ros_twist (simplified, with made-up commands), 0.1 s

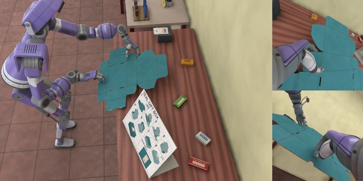R 424 -1 768, 74 0 -67, 67 0 74, 8, tips 15 35 124, 21 58 125, 4 58 125, -12 59 122. L 651 123 846, -21 -82 -53, -93 -1 37, 50, tips 15 -14 124, 21 -80 125, 4 -79 125, -12 -80 122. Base. Camera 593 -1410 2399, 3 62 -79, 100 -8 -2

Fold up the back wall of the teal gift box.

right_twist: {linear: {x: 0.000, y: 0.000, z: 0.000}, angular: {x: 0.00, y: 0.00, z: 0.00}}
right_gripper: {position: 0.008}
right_thumb: {thumb_x: 0.000, thumb_y: 0.000, thumb_z: 0.000}
right_index: {index_x: 0.000, index_y: 0.000, index_z: 0.000}
right_middle: {middle_x: 0.000, middle_y: 0.000, middle_z: 0.000}
right_ring: {ring_x: 0.000, ring_y: 0.000, ring_z: 0.000}
left_twist: {linear: {x: 0.002, y: -0.001, z: -0.033}, angular: {x: -0.18, y: 0.18, z: -0.13}}
left_gripper: {position: 0.049}
left_thumb: {thumb_x: 0.000, thumb_y: 0.000, thumb_z: 0.000}
left_index: {index_x: 0.000, index_y: 0.000, index_z: 0.000}
left_middle: {middle_x: 0.000, middle_y: 0.000, middle_z: 0.000}
left_ring: {ring_x: 0.000, ring_y: 0.000, ring_z: 0.000}
cmd_vel: {linear: {x: 0.000, y: 0.000}, angular: {z: 0.00}}
